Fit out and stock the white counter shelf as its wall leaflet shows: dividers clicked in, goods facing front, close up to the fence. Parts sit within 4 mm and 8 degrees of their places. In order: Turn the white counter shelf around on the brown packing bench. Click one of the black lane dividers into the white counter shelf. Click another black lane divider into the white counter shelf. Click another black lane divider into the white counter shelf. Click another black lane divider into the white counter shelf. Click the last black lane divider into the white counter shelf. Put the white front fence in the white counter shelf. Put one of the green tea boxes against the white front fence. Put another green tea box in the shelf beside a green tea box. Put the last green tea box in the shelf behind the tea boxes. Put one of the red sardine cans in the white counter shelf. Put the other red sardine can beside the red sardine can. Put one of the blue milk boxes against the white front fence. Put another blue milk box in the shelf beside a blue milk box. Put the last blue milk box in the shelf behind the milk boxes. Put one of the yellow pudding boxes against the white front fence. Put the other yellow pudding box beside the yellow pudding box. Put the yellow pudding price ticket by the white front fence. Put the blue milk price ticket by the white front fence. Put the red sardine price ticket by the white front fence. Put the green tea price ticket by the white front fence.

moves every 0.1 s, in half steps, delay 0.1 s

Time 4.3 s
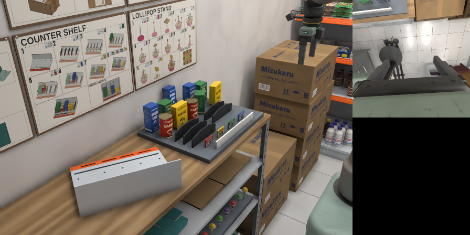C527 R622600564500600500562500579110e629529474

hold
R500494500
R500480500e500482500
R500464500e500464500
R500458500e500456500
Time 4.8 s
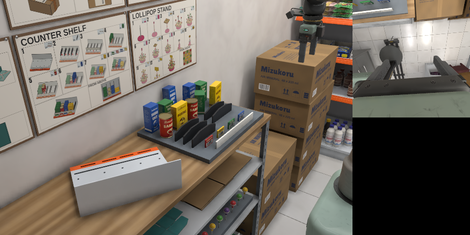C527 R622598564500600500562500579110e629527474

R500462500e500458500
R500472500e500468500
Re500484500
hold
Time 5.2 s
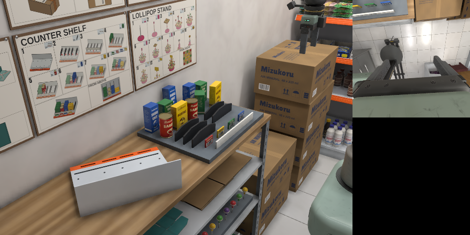C527 R622590564500600500562500579110e629518474

hold
hold
hold
B505500500
B518500500
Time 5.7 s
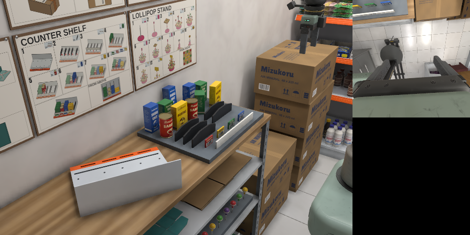C527 R622590564500600500562500579110e629518474

B532500500
B539500500
B535500500
B521500500
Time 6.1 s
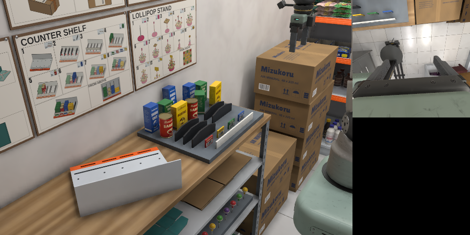C527 R615590570500600500562500579110e620518482

hold
hold
hold
hold
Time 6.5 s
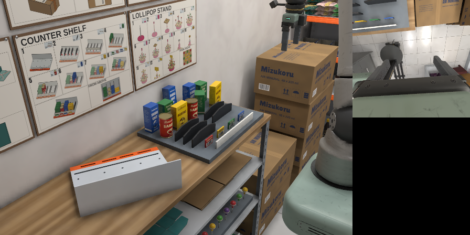C527 R609590574500600500562500579110e615518485

hold
hold
R481506483
R460514464500502500500
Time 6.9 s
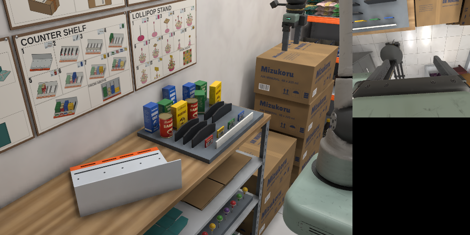C527 R609590574500600500562500579110e616518485

R441518447
R429524436500502500500
R423526432500504500500
R422526430
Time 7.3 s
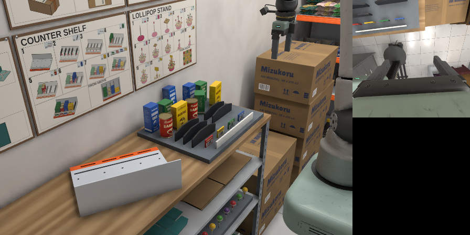C527 R597594563500600500563500578110e612514476

R422526430500502500500
R422526430500502500500
R422526430498502500500
R423526432498504502500
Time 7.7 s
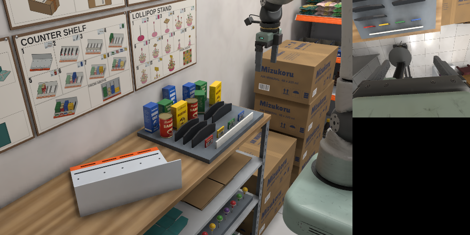C527 R577601546501600501565499576110e608512467

R423526432
R424526430500502500500
R422528430500502500500
R422528430500502500500
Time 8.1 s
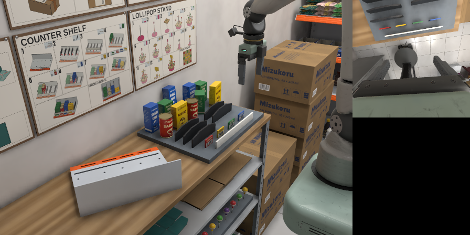C527 R560607530500600500566500575110e605511461

R424526430500504500500
R423526432
R423526432498502502500
R422526430498502502500
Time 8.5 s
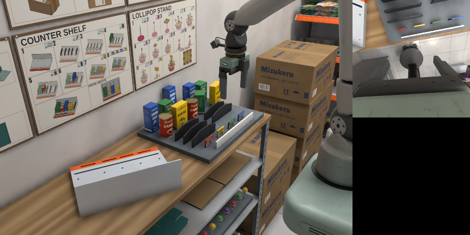C527 R543613515500600501568499573110e602511460

R422526430500502500500
R422526430500502500500e471510524
R422526430500504502500
R423526432
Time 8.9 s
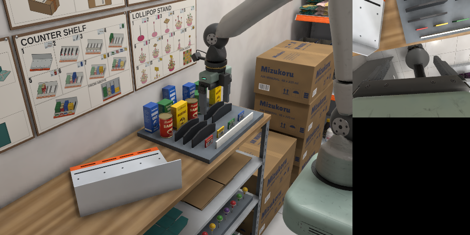C527 R526619499501600500570499572110e596512464

R422528430500502500500
R422528430
R423528432
R424528430498502502500
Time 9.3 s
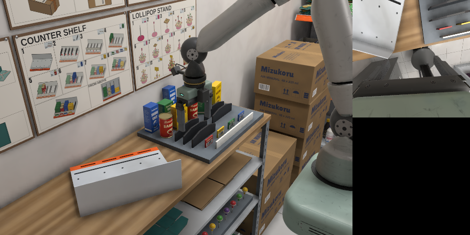C527 R509625483501600500571499570110e585516469

R422528430
R421528432500502502500
R423530432
R429532436500504500500
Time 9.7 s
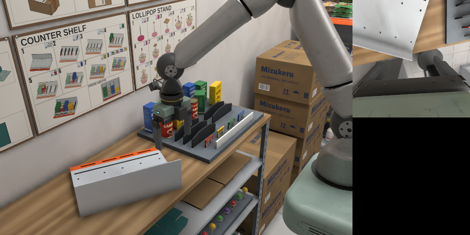C527 R491631468500600500572500569110e570523470

R443532447500504500500
R460528464500504502500e458528498
R479514483
R494504496
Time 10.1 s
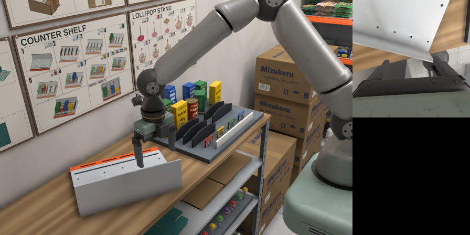C527 R480638458500600500574500567110e557531468

hold
hold
R500522502
R500544502
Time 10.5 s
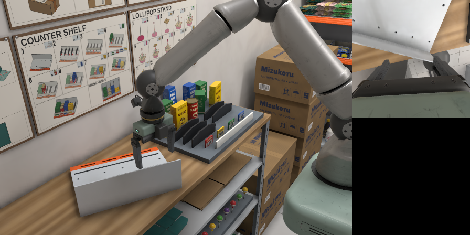C527 R480638457500600500574500567110e556531469

R500558502
R502560500
R502554500502500502500
R500542500502502502500
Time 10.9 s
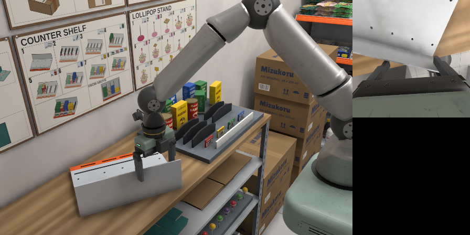C527 R480649458500600500574500567110e551535470

R500522500500516500500
R498508498498530498500
R492500492500536500500
R489500487500536500500
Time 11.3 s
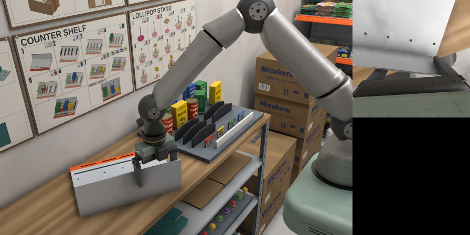C527 R480655457500600500583500556110e548538468

R485500485500544500500
R485500487500554502500
R483500489500560502500
R481500487500562500500e487508479
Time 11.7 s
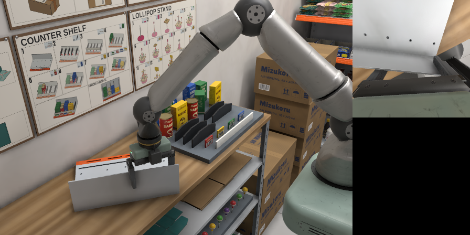C527 R477655454501600500592499540110e546539464

R475500489500566502500
R472500497500568502500
R470500494500568502500
R468500496500568504500
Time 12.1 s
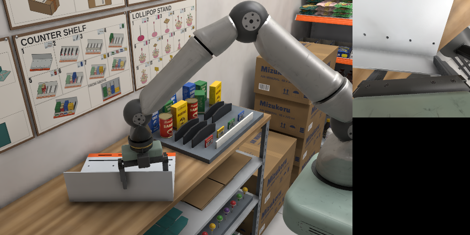C527 R471655450502600500599498515110e542542461

R464500500502570504500
R456500494502570504500
R452500491502566506500
R450498497502564506500
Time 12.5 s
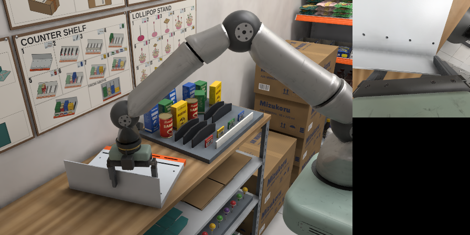C527 R463655448503600499599497484110e537546457

R450498499504562506500
R448498499504560506500
R450498505504560506500
R451498511506560504500
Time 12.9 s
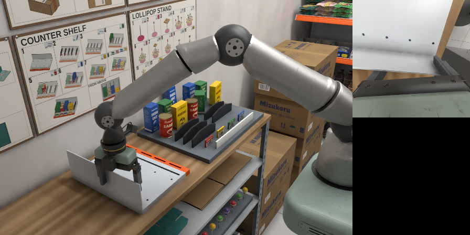C527 R453655447503600498590497456110e532554453

R451498513506562506500
R451498515506562504500
R453498518506562504500
R459498518508560504500
